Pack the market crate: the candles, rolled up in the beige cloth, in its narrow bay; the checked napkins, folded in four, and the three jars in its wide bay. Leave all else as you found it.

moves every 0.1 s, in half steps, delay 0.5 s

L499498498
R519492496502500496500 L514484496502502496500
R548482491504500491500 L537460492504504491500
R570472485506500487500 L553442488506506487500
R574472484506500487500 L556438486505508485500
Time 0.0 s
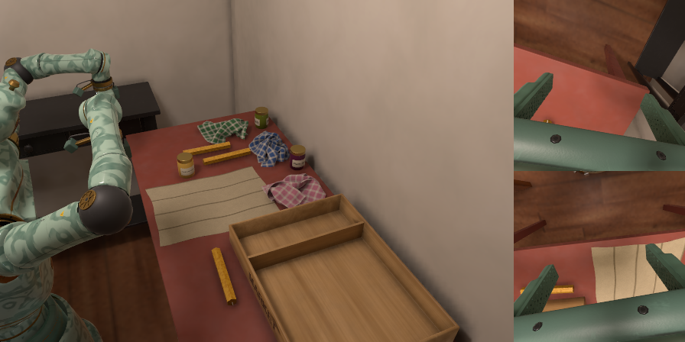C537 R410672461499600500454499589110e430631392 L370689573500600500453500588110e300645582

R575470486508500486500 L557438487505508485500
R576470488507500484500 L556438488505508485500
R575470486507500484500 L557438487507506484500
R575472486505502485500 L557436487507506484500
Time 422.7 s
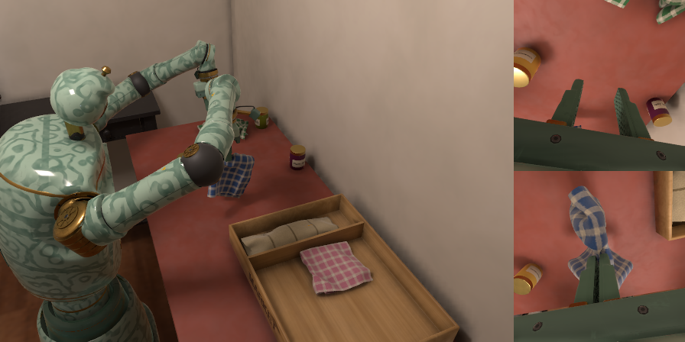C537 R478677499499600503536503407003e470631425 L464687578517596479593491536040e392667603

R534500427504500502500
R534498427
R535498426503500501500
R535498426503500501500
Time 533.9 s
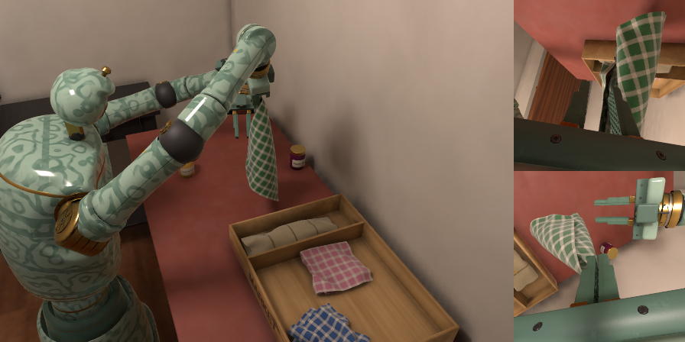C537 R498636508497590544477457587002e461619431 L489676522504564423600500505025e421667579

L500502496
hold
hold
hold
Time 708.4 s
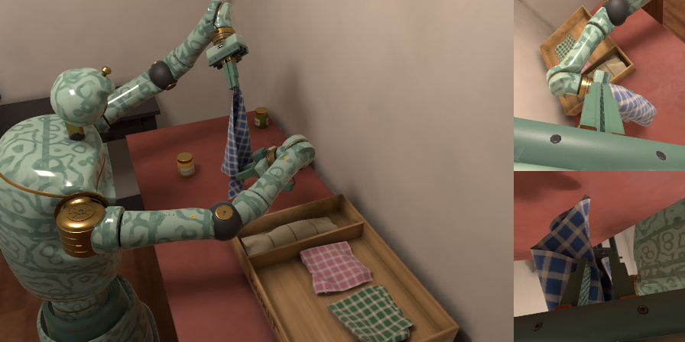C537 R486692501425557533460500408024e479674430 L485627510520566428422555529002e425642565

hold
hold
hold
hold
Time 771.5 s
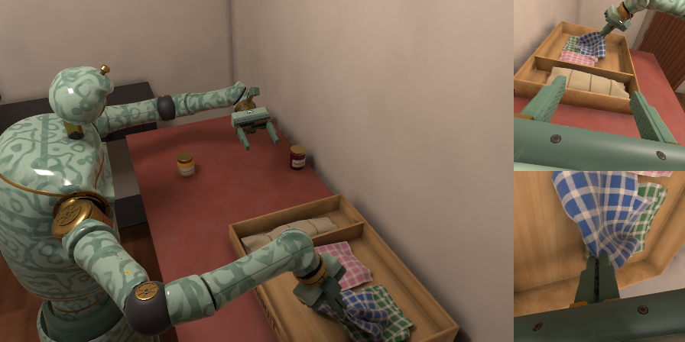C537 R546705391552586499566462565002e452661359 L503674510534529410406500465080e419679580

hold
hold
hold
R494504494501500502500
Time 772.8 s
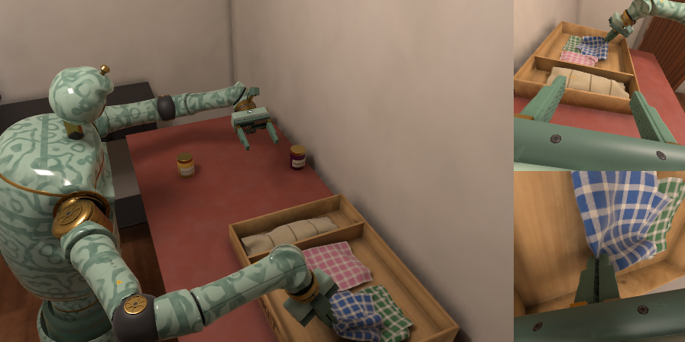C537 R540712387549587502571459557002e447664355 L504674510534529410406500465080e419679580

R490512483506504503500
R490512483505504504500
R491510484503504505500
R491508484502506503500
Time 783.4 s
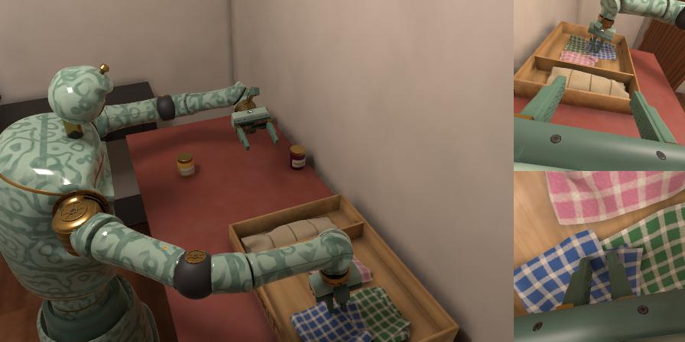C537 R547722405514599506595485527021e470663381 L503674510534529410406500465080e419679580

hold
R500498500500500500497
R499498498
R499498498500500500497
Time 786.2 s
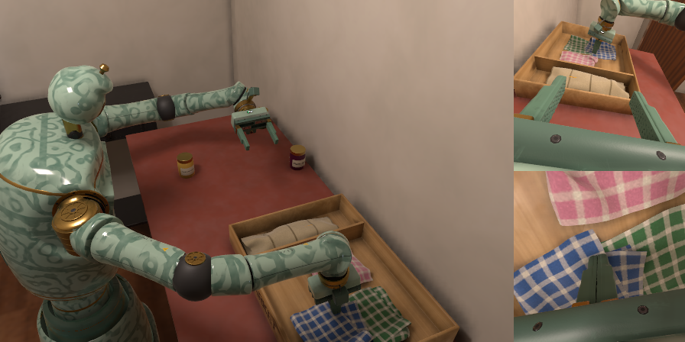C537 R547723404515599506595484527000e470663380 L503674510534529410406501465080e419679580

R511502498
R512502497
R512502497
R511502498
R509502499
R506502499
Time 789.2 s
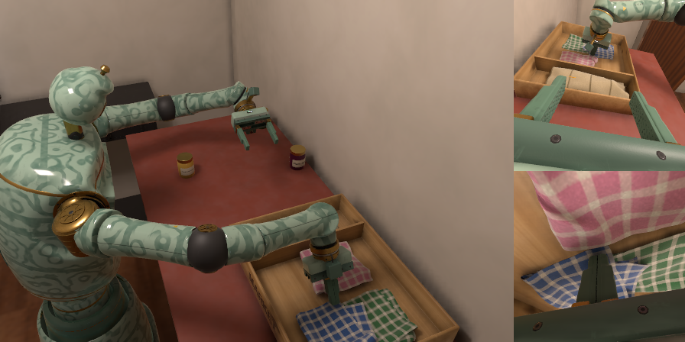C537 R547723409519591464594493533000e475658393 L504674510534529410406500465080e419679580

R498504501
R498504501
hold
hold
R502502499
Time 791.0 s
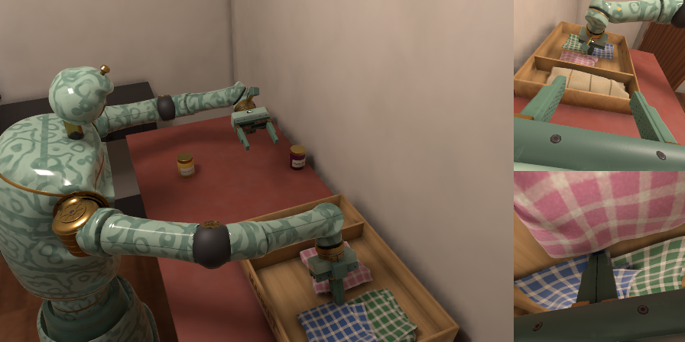C537 R550724410519591464594494533000e477659398 L503674510534529410406501465080e419679580

hold
R503500501
R506500503
R509500504
R508500502
R508500502
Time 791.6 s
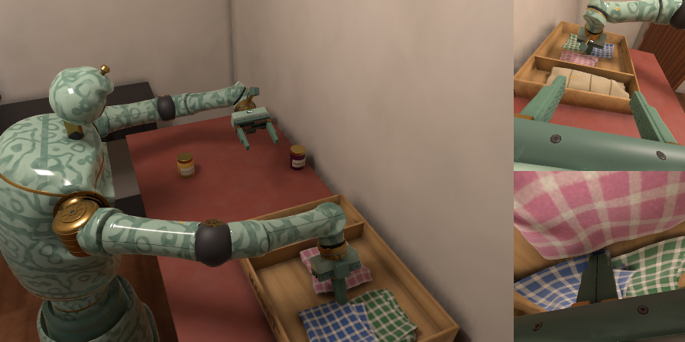C537 R552724410519591464594493533000e477660399 L503674510534529410406500465080e419679580

R508500502
R508500502
R508500502
R508500502
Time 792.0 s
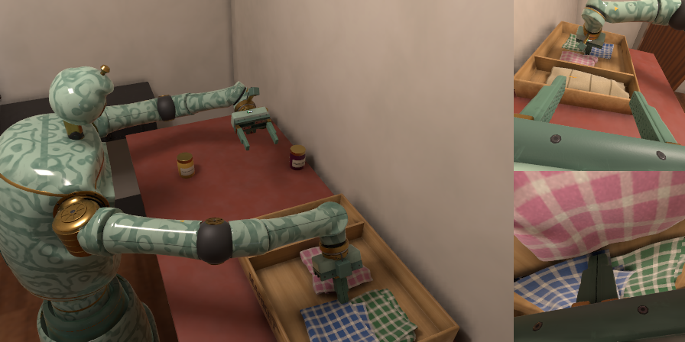C537 R553724411519591464594493533000e478661401 L503674510534529410406500465080e419679580

R508500502
hold
hold
hold
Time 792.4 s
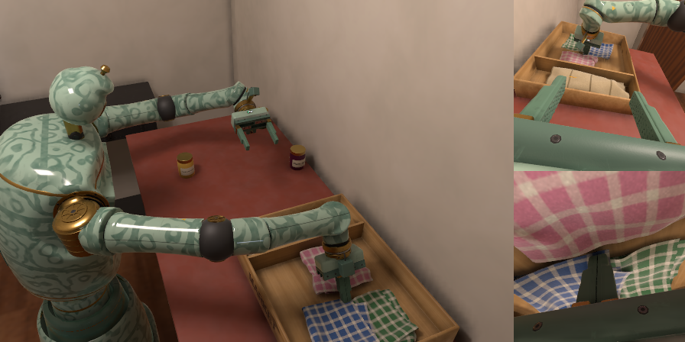C537 R555724411519591464594493533000e478662404 L503674510534529411406500465080e419679580

R500488500
R500476500
R499468498
R499470498
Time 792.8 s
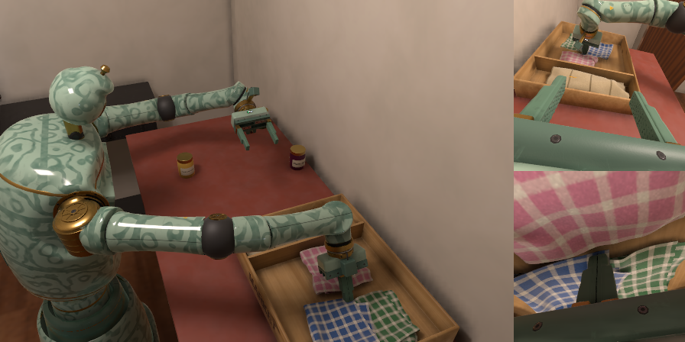C537 R556724412519591464594493533000e479662406 L503674510534529410406500465080e419679580

R499482498
hold
hold
hold
R493478495513502499540
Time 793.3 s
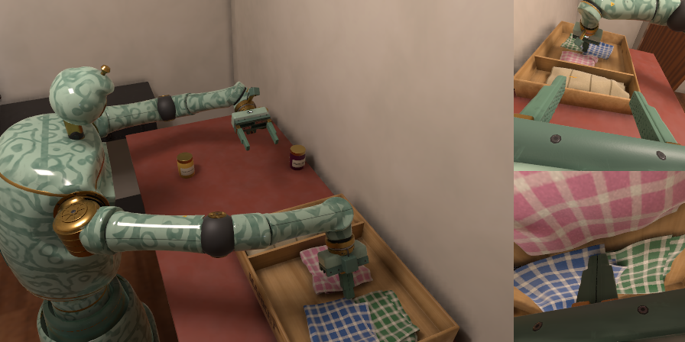C537 R556719412519591464594493533000e478660406 L503674510534529410406500465080e419679580

R485460490527504498540
R479448484534506499540
R479450484532506500540
R481450488532504500540
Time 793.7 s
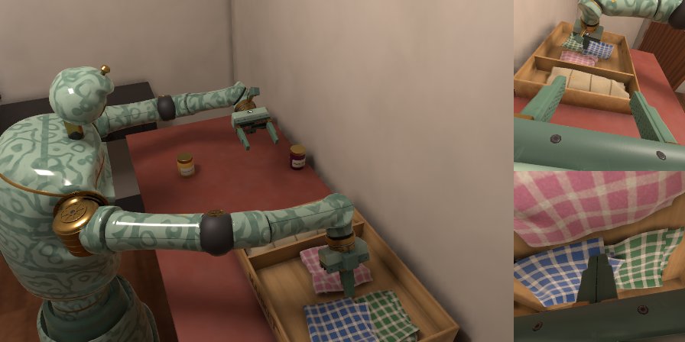C537 R556718412519591464594493533000e478659406 L504674510534529410406500465080e419679580

R481450488532504500513
R474448480531504501500
R470446476527502503500
R466444474524500502500
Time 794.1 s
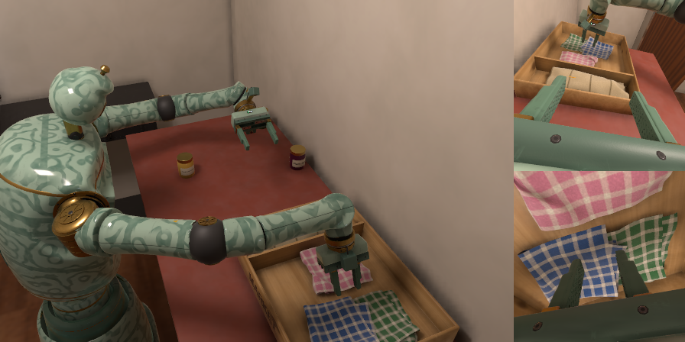C537 R553709409519597483595486528071e474654393 L503673510534529410406501465080e419679580

R466444474523500503500
R466444474524500505500
R468446477523500503500
R478466485515500503500
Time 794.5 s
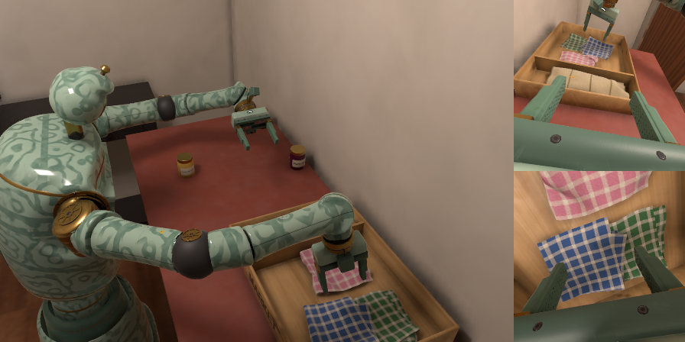C537 R548698406520598503596480522084e469651382 L503674510534529410406500465080e419679580

hold
R500498500
hold
hold
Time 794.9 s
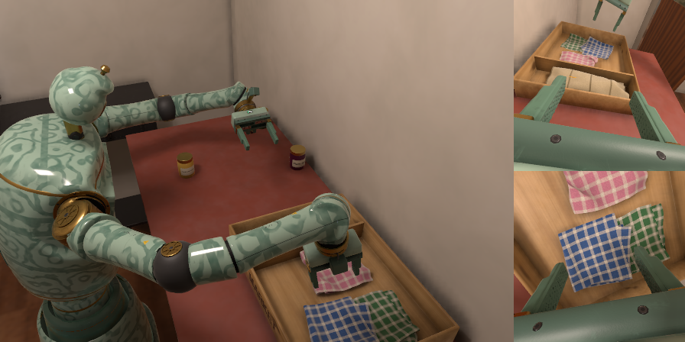C537 R541687400518596519596478519084e463649373 L504674510534529410406500465080e419679580

R475494533498508501500 L489498525511502496504
R453492569496518505500 L481500551523504491500
R439486589496522505500 L474498566528504488500
R440486591497520506500 L474498566527504487500
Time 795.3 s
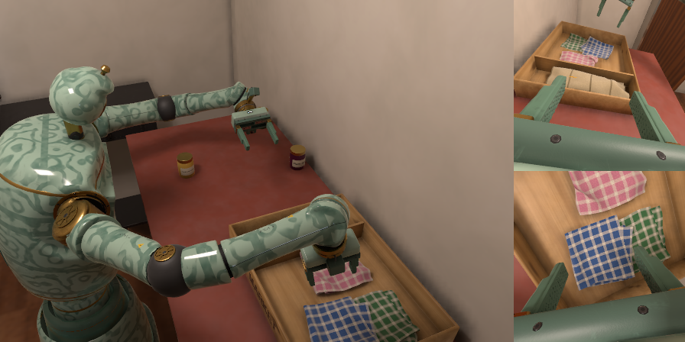C537 R541685400517596522596479518084e462649372 L504674510534529410406500465080e419679580

R440488588498520508500 L475500564527506487500
R442490587498520508500 L476500563528506488500e474470527
R440488588497520506500 L476498563528504488500
R439488589497520506500 L475498564528504488500
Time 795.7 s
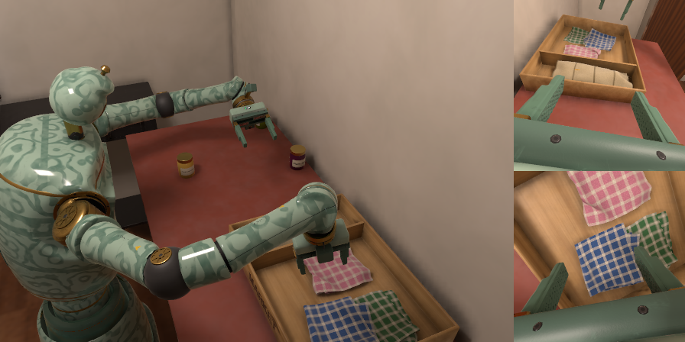C537 R535684409517597519598481511084e461649371 L501674517534536413406508467084e417677582

R440488588497520506500 L475500564528504488500
R442488587498522508500 L477500564530504487500
R442490587498522508500 L477500564530504487500
R440490588497520506500 L476500563528506488500
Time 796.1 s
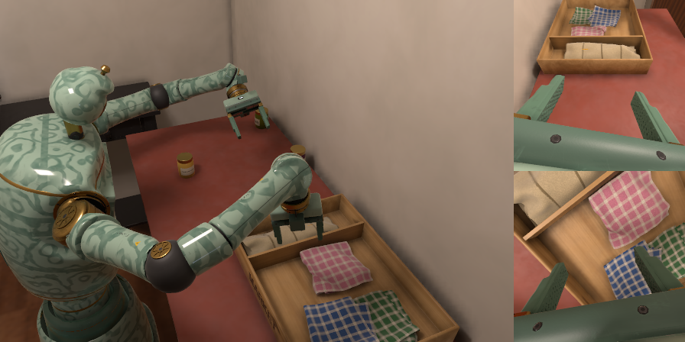C537 R521682429514598513599487495084e462646374 L496673532536551421407524474084e410671590

R439496586497518506500 L475502561530508492500
R437502583499518503500 L476506558531510493500
R436508581499518503500 L477506555534512494500
R439508582501518502500 L474506555534512494500
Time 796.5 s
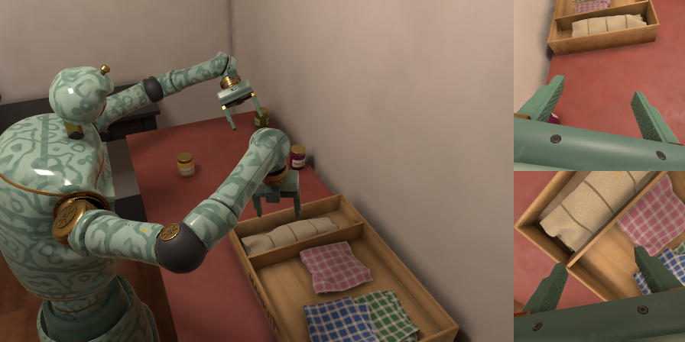C537 R509680447510599509598492480084e466642383 L491674545539562432409538483084e405668595

R438506585502518503500e512488565 L475508556534512494500
R437508583500518504500e511490570 L475508556531512493500
R436506581499518503500e510496573 L475508556534512494500
R436508581501518502500 L475508556534512494500
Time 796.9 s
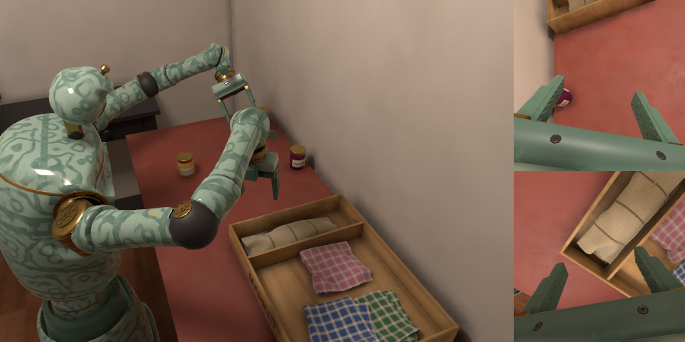C537 R497680465508600505594494467084e471640395 L487675558538573444411545498084e400664598

R437506583501518502500 L477506555534512494500
R437508583499518503500 L475506556534512494500
R437506583499518503500 L475508556534512494500
R436508581502518503500 L475508556533512492500
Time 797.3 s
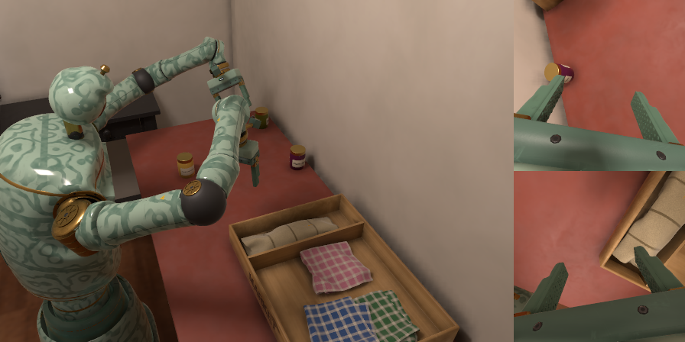C537 R484682483506600503589496455084e473638409 L481677570538583459414548517084e396662600

R436508581502518503500 L477508555531512493500
R438508580501518502500 L476508554532512495500
R445516572501516502500 L476512551531512501500
R450524564501514502500 L480514544528514504500
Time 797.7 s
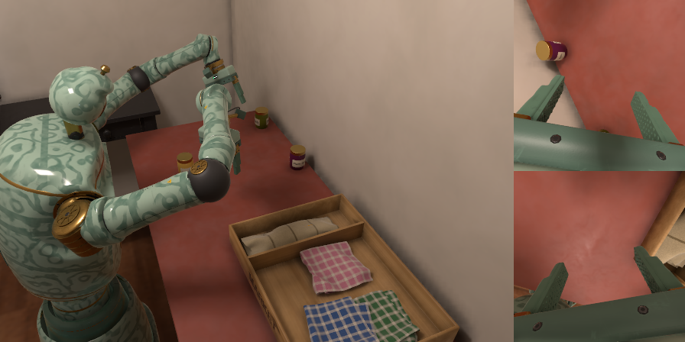C537 R471683500505600502582497444084e473638427 L477678582539589477418545536084e391662603

R454526560501512502500 L482516541526514508500
R455526558501512502500 L481516539526514508500
R453526558501512502500 L479516540526514508500
R453528558501512502500 L480514542526514508500
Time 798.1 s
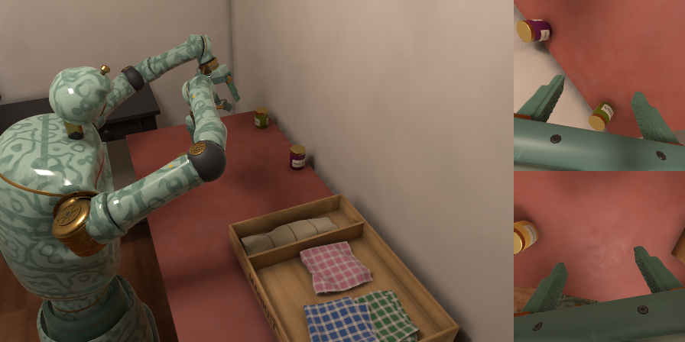C537 R459686517503600501575498433084e470639445 L472681593541591493424538553084e386663605

R453526558501512502500 L480516542526514508500
R453526558501512502500 L480516542526516508500
R451526559501512502500 L480516542526516508500
R455526554500512500500 L483512538524514509500
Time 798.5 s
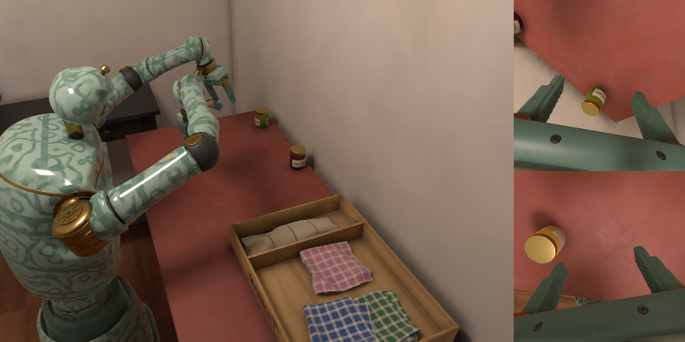C537 R449692529502600500568499427084e464643458 L468684602536593506429523566084e384664606

R471516533 L488508523516508507500
hold
R500498500503500501500
hold
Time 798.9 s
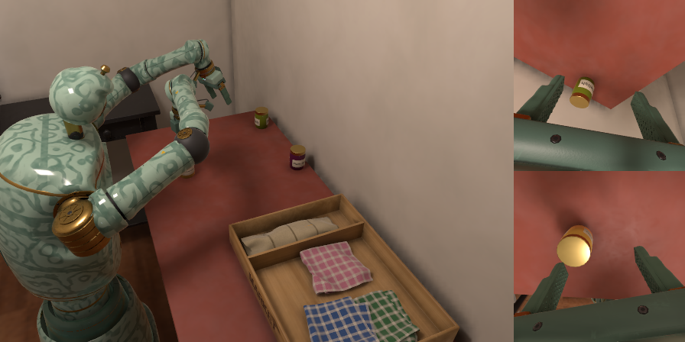C537 R440697541500600500561500421084e456647471 L465688611532593519436506577084e381665606

R500504500500500500492
R498520501
R498538501
R496548500
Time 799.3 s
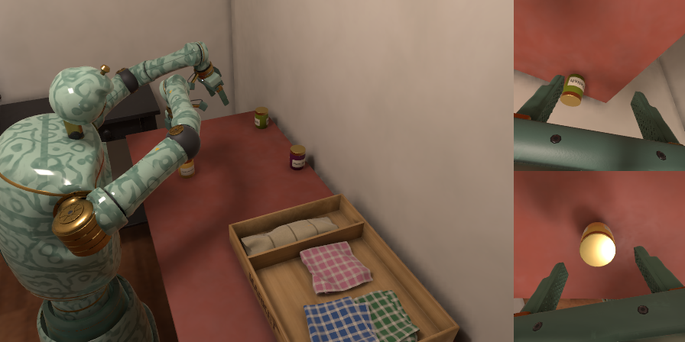C537 R436699546500600500559500419084e452649475 L463689614530592524439499579084e380666607

R496548500
R497542499
R499534498e505530501
R500530500
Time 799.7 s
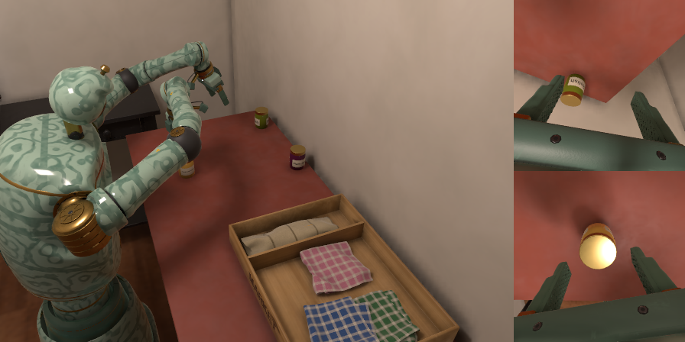C537 R436702546500600499559499419076e452650476 L463689614530592524439499579084e380666607

R500530500
R499532498
R499530498
R500518500
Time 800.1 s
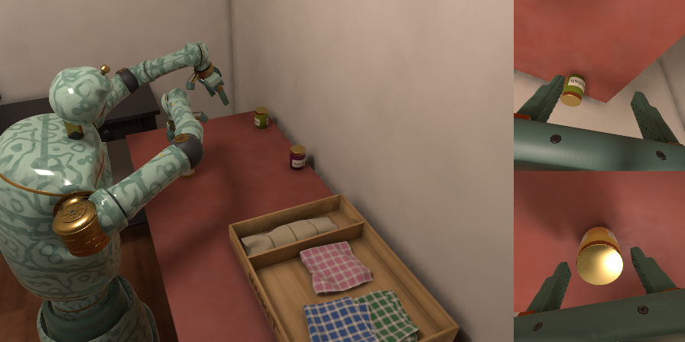C537 R436713546500600499559499419076e453657476 L463689614530592524439499579084e380666607

hold
hold
hold
R499498498
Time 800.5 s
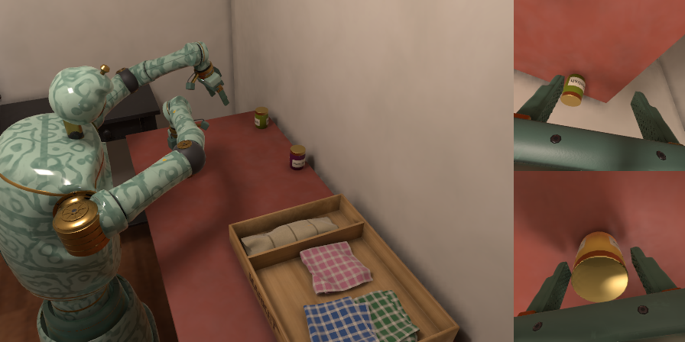C537 R436719546500600499559499419076e454661476 L463689614530592524439499579084e380666607

R499498498500500500492
hold
R497498499500500500492
hold
R499498498502500499492
hold
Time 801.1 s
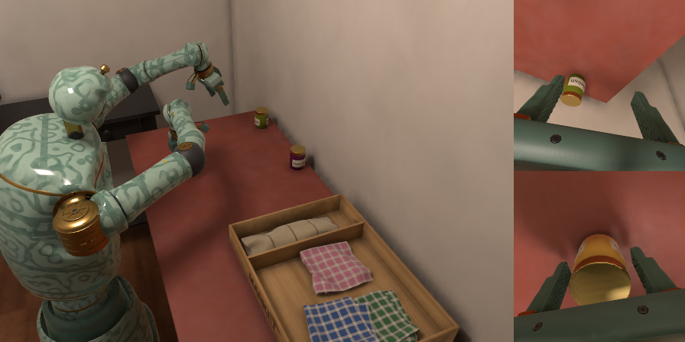C537 R436720546500600500559500419073e454662476 L463689614530592524439499579084e380666607

R500500500500500500492
hold
hold
hold
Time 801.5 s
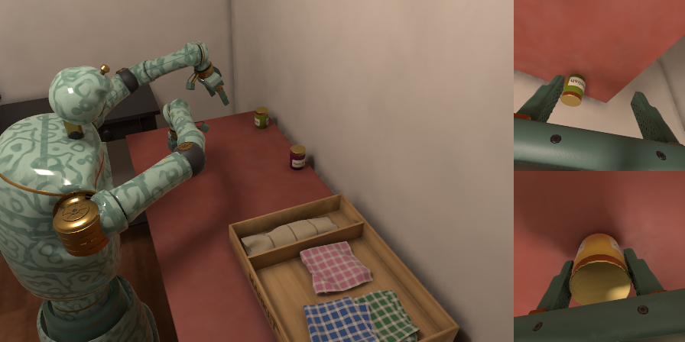C537 R436720546500600500559500419055e454662476 L463689614530592524439499579084e380666607

hold
hold
R499486498
R499474498
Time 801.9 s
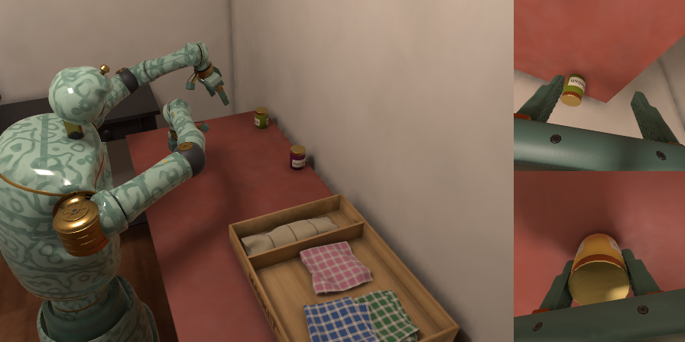C537 R436720546500600500559500419055e454662476 L463689614530592524439499579084e380666607

R501466497
R501464497
R501462497
R501464495
R511458480500502500500
R523454461500504500500
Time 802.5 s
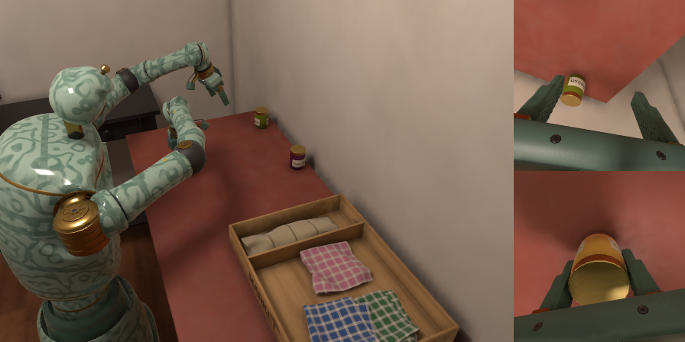C537 R436716546500600500559500419055e454660476 L463689614530592524439499579084e380666607

R531450450500506500500 L499498498
R531450450
R529448451498504501500
R531452450498506501500
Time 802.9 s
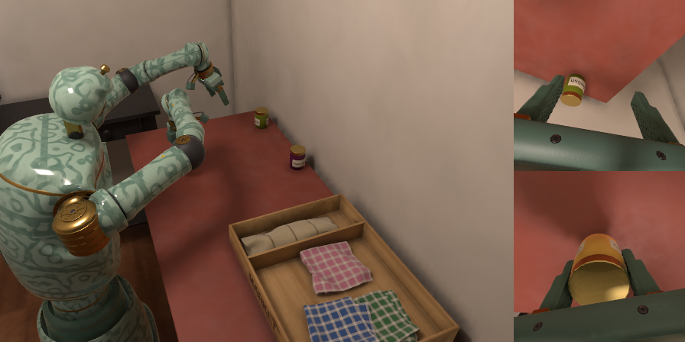C537 R437709545500600500558500419055e455655474 L463689614530592524439499579084e380666607

R537466437500506500500
R545482423500504500500
R550490415498504501500
R550492415498504501500e539504417
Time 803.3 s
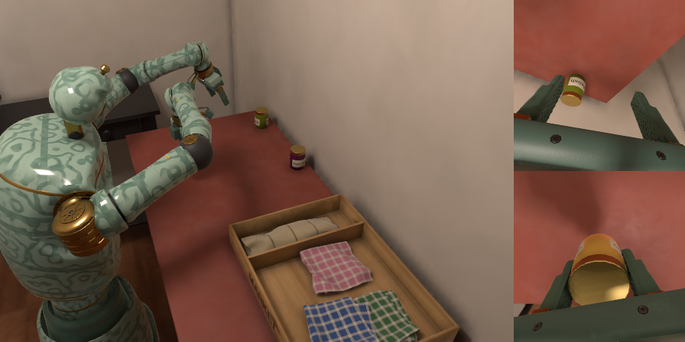C537 R442700536500600500556500417055e461650467 L463689614530592524439499579084e380666607

R549490413498504501500
R549492413498504501500
R549490413500504500500
R548492416499504498500
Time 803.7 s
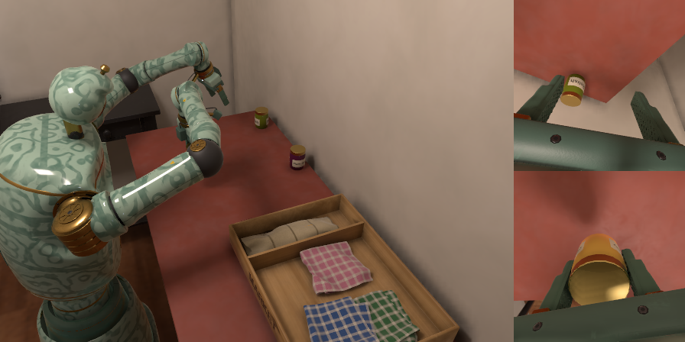C537 R452694520500600500553500415055e470646450 L463689614530592524439499579084e380666607

R550492415497504499500
R550492415498504501500
R549490413498504501500
R549490413498504501500
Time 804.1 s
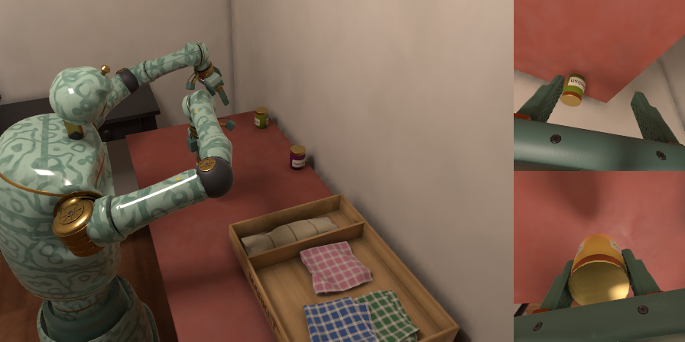C537 R462692502500600501551501414055e476646431 L463689614530592524439499579084e380666607

R549494413497504499500
R550498415499504498500
R550500415500504500500
R550500415498504501500
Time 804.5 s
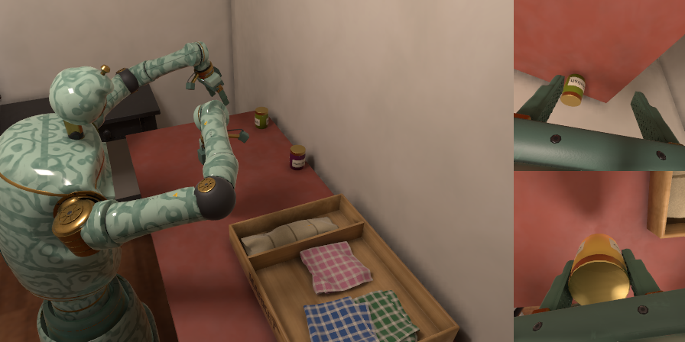C537 R471691487500600501548501412055e477646417 L463689614530592524439499579084e380666607

R549500413498506501500
R549500413
R549502413499504498500
R550500415499504498500
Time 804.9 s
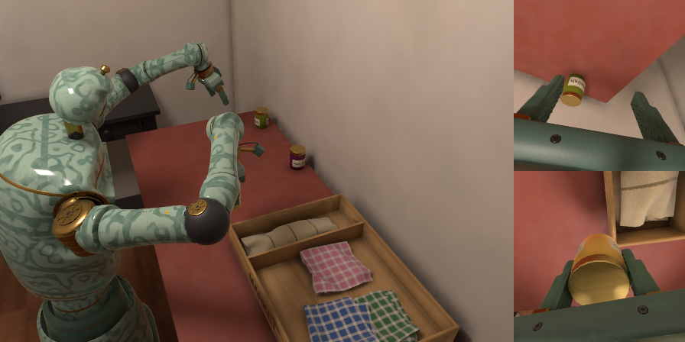C537 R481691470500600500546500411055e474646400 L463689614530592524439499579084e380666607

R550500415497504499500
R550500415498504501500
R552500414500504500500
R548502416499504498500
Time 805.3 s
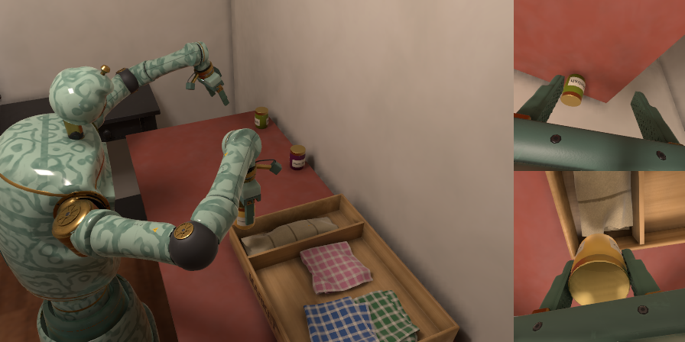C537 R493691450500600500543501410055e468648382 L463689614530592524439499579084e380666607

R540506426499504498500
R531512438497504499500
R529516443
R529516446500502500500
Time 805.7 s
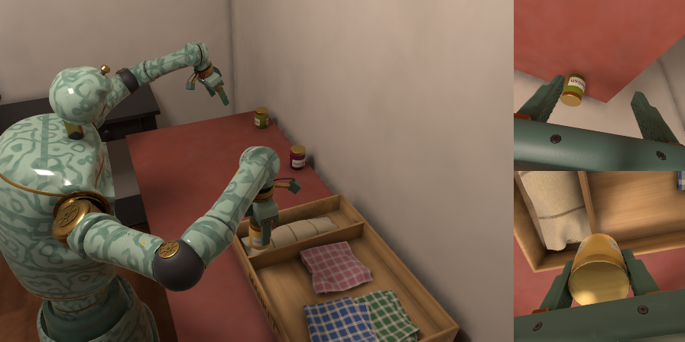C537 R503692432500600501540501409055e463650373 L463689614530592524439499579084e380666607

R529516446500502500500
R526516445500504500500
R526516445
R525514448499502498500
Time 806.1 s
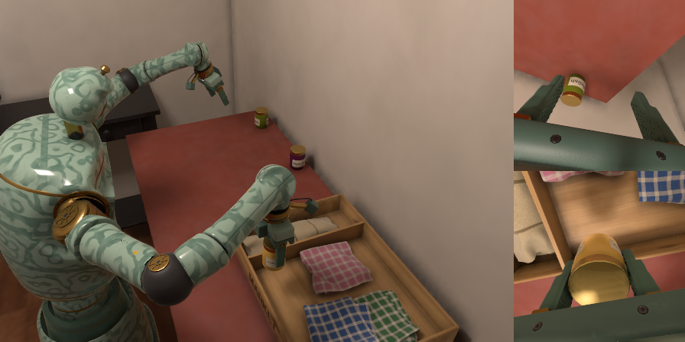C537 R511694419500600500538500408055e460652368 L463689614530592524439499579084e380666607

R516508468
R505500488
hold
hold
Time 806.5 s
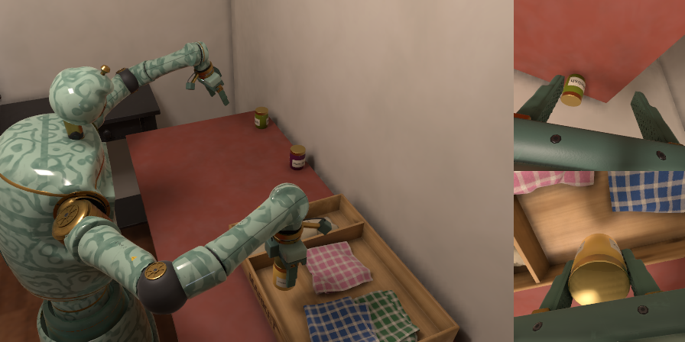C537 R516698409500600500536501407055e458653366 L463689614530592524439499579084e380666607

hold
hold
R498516501
R496534500
